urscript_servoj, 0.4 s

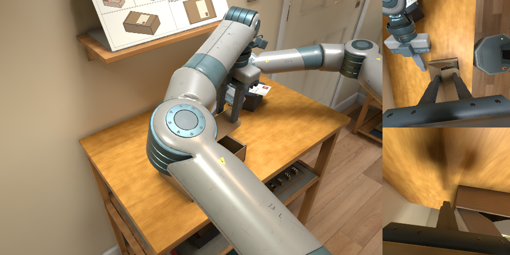R joints 100 43 -103 85 -44 46 -59, 731 -122 66, 18 75 -64, -98 17 -8, 0. L joints 112 2 -85 76 105 -98 -18, 606 -98 188, 10 -1 -100, -99 7 -10, 43. Torso joints 530. Base. Camera 224 455 668, 54 -57 -62, -74 -67 -3
servoj([1.7439, 0.7470, -1.8055, 1.4783, -0.7705, 0.8075, -1.0340]) # right
rq_move(255) # right
servoj([1.9543, 0.0305, -1.4911, 1.3180, 1.8246, -1.7112, -0.3184]) # left
rq_move(169) # left
set_torso([0.530])
set_base([0.000, 0.000, 0.0000])

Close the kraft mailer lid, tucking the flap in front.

servoj([1.7562, 0.7288, -1.8279, 1.5442, -0.8119, 0.7366, -0.9622]) # right
servoj([1.9252, 0.0536, -1.5147, 1.4250, 1.7564, -1.6507, -0.2504]) # left
set_base([0.000, 0.000, 0.0005])
